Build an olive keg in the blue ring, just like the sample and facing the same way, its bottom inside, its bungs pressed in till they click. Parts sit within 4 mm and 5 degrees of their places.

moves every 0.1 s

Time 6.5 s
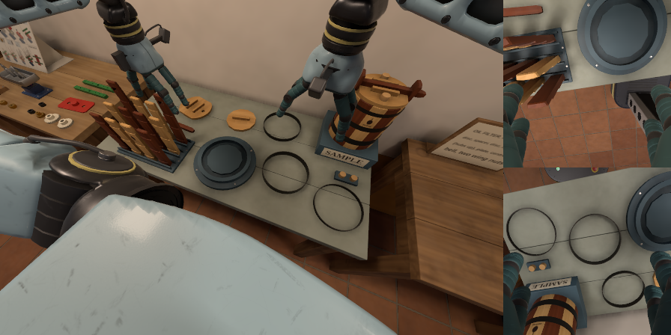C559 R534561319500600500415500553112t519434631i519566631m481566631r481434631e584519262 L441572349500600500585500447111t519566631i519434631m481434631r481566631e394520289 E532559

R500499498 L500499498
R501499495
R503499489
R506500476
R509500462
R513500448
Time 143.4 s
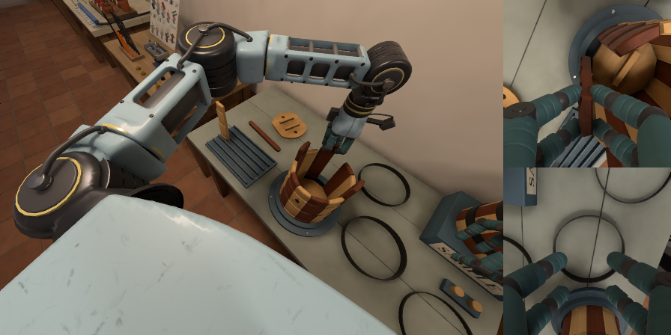C559 R615596258500600500436500423035t519474631i519526631m481526631r481474631e617547181 L559596327500600501468501405004t519510630i519489631m481490630r481511630e482540331 E532559

L492506497
L495507499
L497506500
L498506501
L499506501
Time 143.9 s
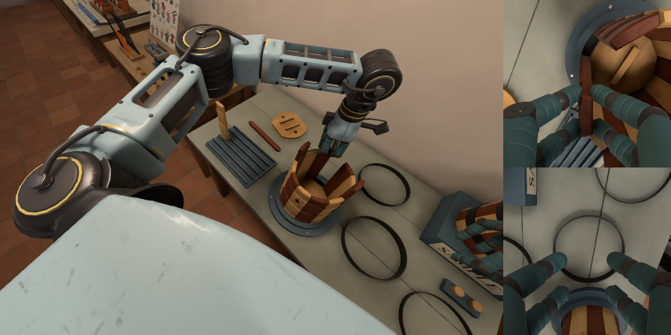C559 R615596258500600500436500423035t519474631i519526631m481526631r481474631e617547181 L557599326500600501467501406004t519510630i519489631m481490630r481511630e480541332 E532559

L499507501
L499509500
L498509499
L498509499
L498506499
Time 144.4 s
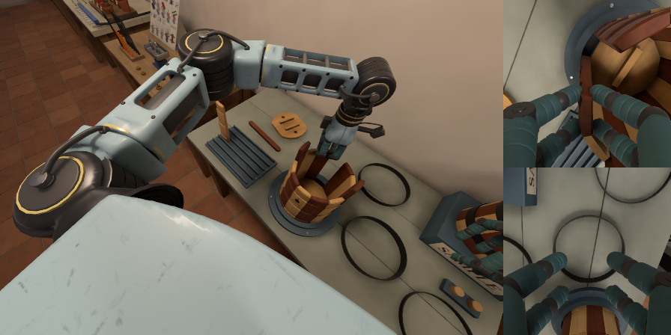C559 R615596258500600500436500423035t519474631i519526631m481526631r481474631e617547181 L557603326500600501467501406004t519510630i519489631m481490630r481511630e481543332 E532559

hold
hold
hold
hold
Lt500492496i500515493m500513494r500487494
Lt500499500i500499500m500499500r500499500
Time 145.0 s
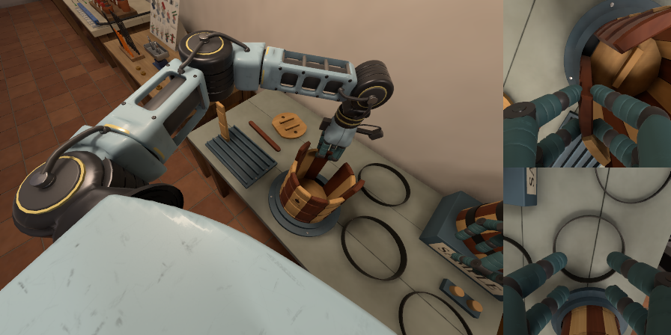C559 R615596258500600500436500423035t519474631i519526631m481526631r481474631e617547181 L557604326500600501467501406005t519510630i519489631m481490630r481511630e481543332 E532559

Lt500502500i500498500m500498500r500502500
Lt500504500i500496500m500496500r500504500
Lt500509500i500493500m500492500r500508500
Lt500509500i500492500m500492500r500509500
Li500494500r500506500
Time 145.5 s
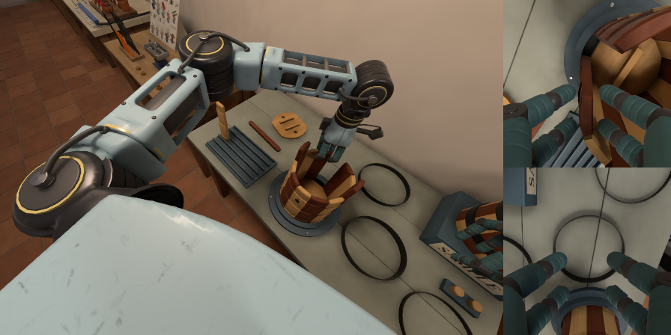C559 R615596258500600500436500423035t519474631i519526631m481526631r481474631e617547181 L557603326500600501467501406022t519519630i519481631m481481631r481519630e481543332 E532559

Lt500503500
L499496500t500501501r500501501
L499489500
L499478499500499500500
L498466499500497500500
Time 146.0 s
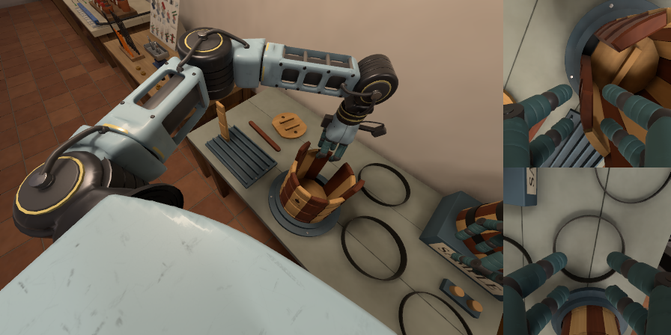C559 R615596258500600500436500423035t519474631i519526631m481526631r481474631e617547181 L557600326500600501467501405026t519521631i519479631m481479631r481521631e481542332 E532559

L497457500500490500500
L494451502500479500500
L487454507500469500500
L476462514500461500500
L463475522500457500500
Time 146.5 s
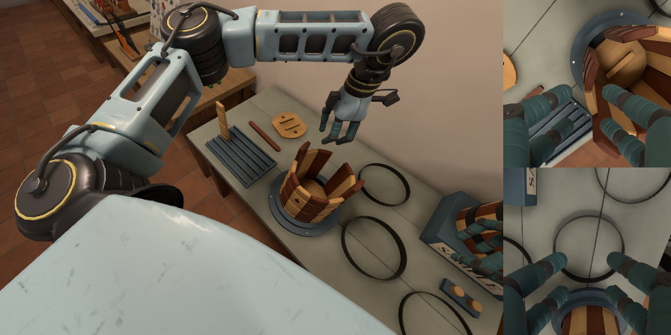C559 R615596258500600500436500423035t519474631i519526631m481526631r481474631e617547181 L553583329500600501500501400026t519521631i519479631m481479631r481521631e478535332 E532559

L452486530500456500500
L445494535500455500500
L442498537500455500500e448498509
L441499537500455500500e448499506
L441499536500455500500e447498502
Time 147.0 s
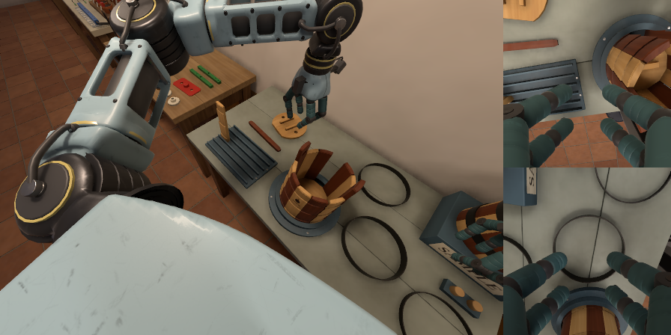C559 R615596257500600500436500423035t519474631i519526631m481526631r481474631e617547181 L533581342500600501557501418026t519521631i519479631m481479631r481521631e459533336 E532559

L441500536500455500500
L440502537500455501500
L441506537500455501500
L441510537500455501500
L442514536500455500500
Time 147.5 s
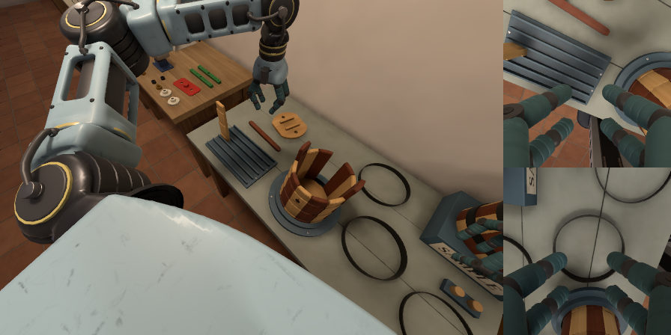C559 R615595258500600500436500423035t519474631i519526631m481526631r481474631e617547181 L511583357500600500594500465026t519521631i519479631m481479631r481521631e439534335 E532559

L442516535500456500500
L443517535500456500500
L443518535500456500500
L444519535500455500500
L444519535500455501500
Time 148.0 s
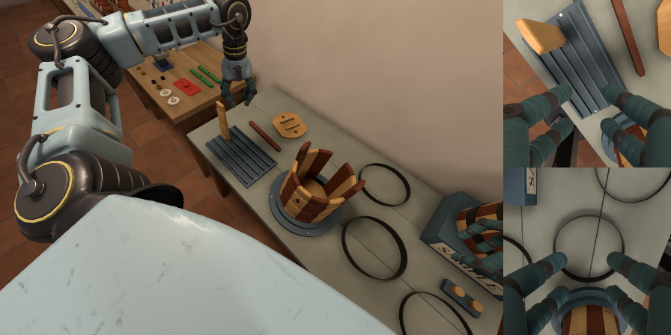C559 R615595258500600500436500423035t519474631i519526631m481526631r481474631e617547181 L491589370501600500598499518026t519521631i519479631m481479631r481521631e425539331 E532559

L447517533500458501500
L453515529501463501500e484505492
L462512523501471501500e489502494
L473508516501479500500
L483505510501487500500
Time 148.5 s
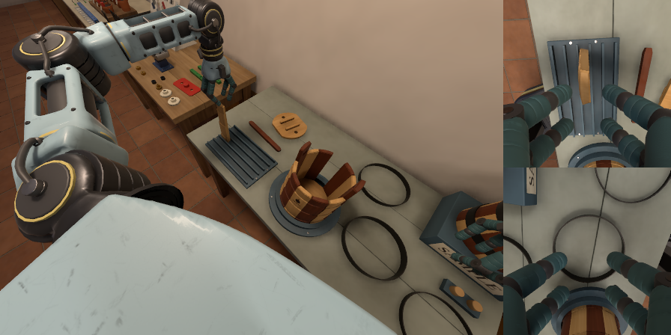C559 R615596258500600500436500423035t519474631i519526631m481526631r481474631e617547181 L473595381500600500578500563026t519521631i519479631m481479631r481521631e418542328 E532559

hold
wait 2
L499499499
L499499499500500500500
hold
L500503499
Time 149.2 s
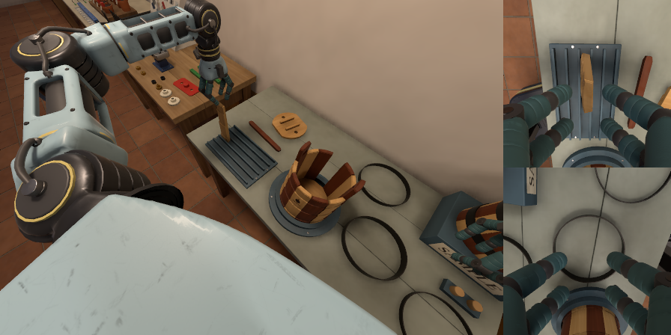C559 R615596258500600500436500423035t519474631i519526631m481526631r481474631e617547181 L472596382500600500575500566026t519521631i519479631m481479631r481521631e417542328 E532559

L500509500
L500516500
L499521500
L499521499t500489500i500511500m500511500r500494500
L499518499500500500500
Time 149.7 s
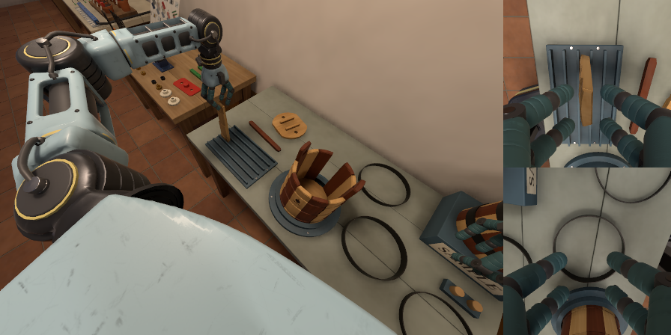C559 R615596258500600500436500423035t519474631i519526631m481526631r481474631e617547181 L472602382500600500575500566017t519516631i519483631m481483631r481519631e418543328 E532559

L499513499t500494500i500505500r500494500
L500507499t500497500i500504500m500504500r500494500
Li500501500m500501500r500498500
Lt500491496i500513495m500510495r500488495
Lt500484493i500523489m500521489r500478489
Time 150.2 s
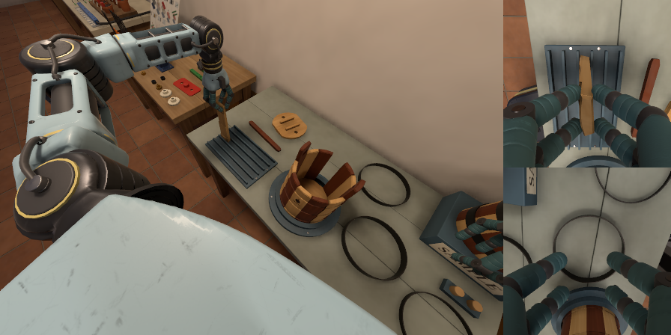C559 R615596258500600500436500423035t519474631i519526631m481526631r481474631e617547181 L472605382500600500575500566006t519511631i519488631m481490630r481513631e418544328 E532559

Lt500484492i500524487m500523488r500477488
L499495499t500486493i500522488m500520489r500480489
L499489499i500521489m500519490r500481490
L500478498500501500500t500487494r500481491
L502467497500502500500
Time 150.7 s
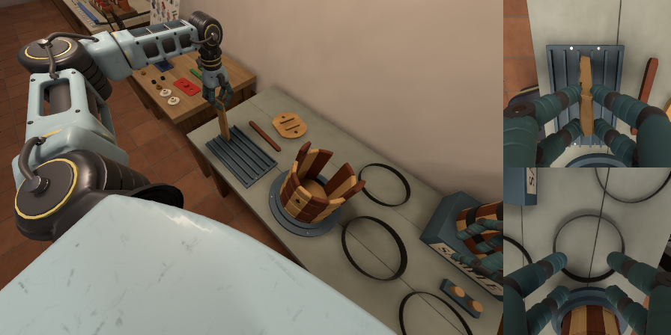C559 R615596258500600500436500423035t519474631i519526631m481526631r481474631e617547181 L472601382500600500576500566005t519510630i519489631m481490630r481512630e418544328 E532559

L508461493500509500500t500486493i500522488m500520489r500480490
L517462486500519500500
L529469480500530500500
L539479477500538500500
L547488476500542500500e525490512
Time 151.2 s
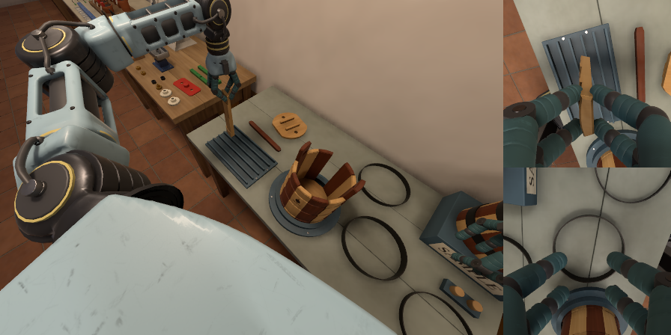C559 R615596258500600500436500423035t519474631i519526631m481526631r481474631e617547181 L481589377500600500592500539004t519510630i519489631m481490630r481512630e420541329 E532559

L552494476499544500500
L554497477500544500500
L555499476500544500500
L555499476500544500500
L555500476499544500500
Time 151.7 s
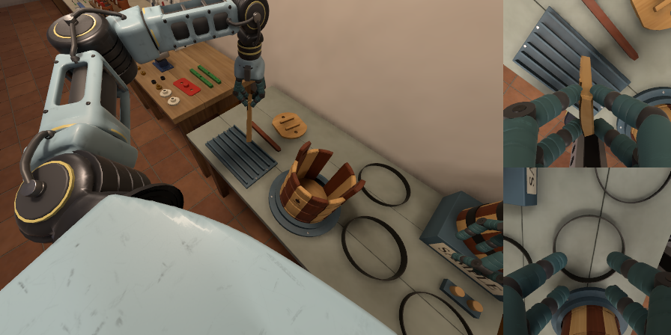C559 R615595258500600500436500423035t519474631i519526631m481526631r481474631e617547181 L502588368499600500598501481004t519510630i519489631m481490630r481512630e432538334 E532559

L555499477499545499500
L555499477500544499500
L555500477500544499500
L555500477500544499500i500523487m500521489e547495503
L554499477500545499500e549496501
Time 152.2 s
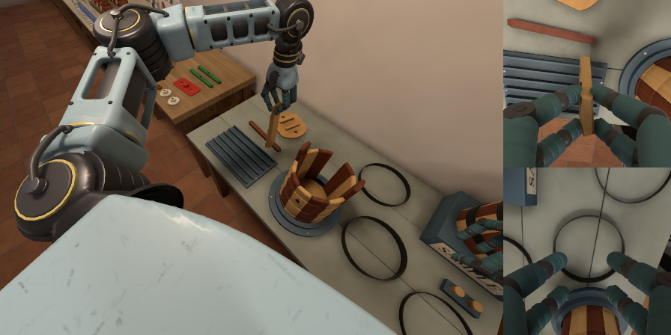C559 R615595257500600500436500423035t519474631i519526631m481526631r481474631e617547181 L524588359499600500570501429004t519510630i519489631m481491630r481512630e449537337 E532559

L554499477500545499500
L554499477500545499500
L554499477500544499500
L554500477500544499500
L554500477500544500500
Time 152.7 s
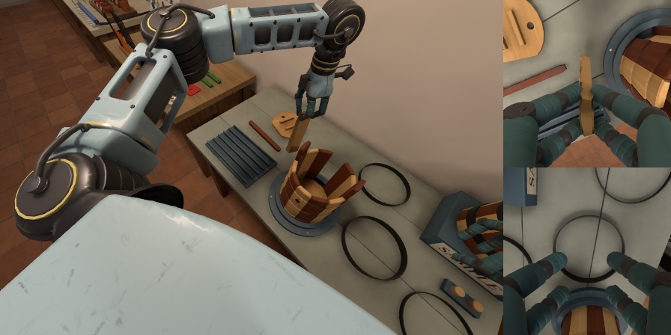C559 R615595257500600500436500423035t519474631i519526631m481526631r481474631e617547181 L545588351499600500518500402004t519510630i519489630m481491630r481512630e468536335 E532559

L555499476500544499500
L555499476500545499500
L553499474500545499500
L549500470500545499500
L543500465500543499500
